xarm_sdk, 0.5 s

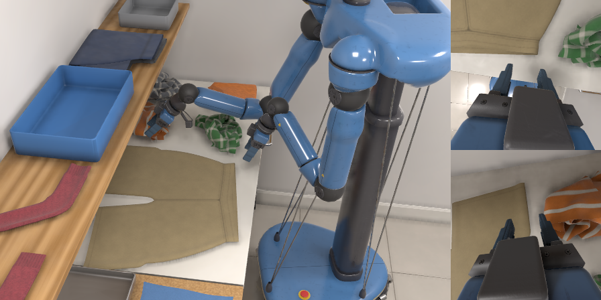R 675 -224 856, 67 -8 -74, -12 -99 0, 54. L 315 -55 857, 40 -9 -91, -20 -98 0, 54. Base. Camera 534 1492 2083, -7 -79 -62, -100 7 2
right.set_servo_cartesian([675.5, -223.9, 855.6, -179.9, -42.3, -7.0])
right.set_gripper_position(488)
left.set_servo_cartesian([315.1, -55.2, 857.5, 179.8, -24.2, -11.7])
left.set_gripper_position(492)
base.move(0.0, 0.0, 0.0)

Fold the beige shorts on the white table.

right.set_servo_cartesian([675.6, -224.1, 855.2, -179.9, -42.2, -7.1])
left.set_servo_cartesian([315.3, -55.4, 857.3, 179.8, -24.2, -11.7])
base.move(65.9, -35.4, 4.5)
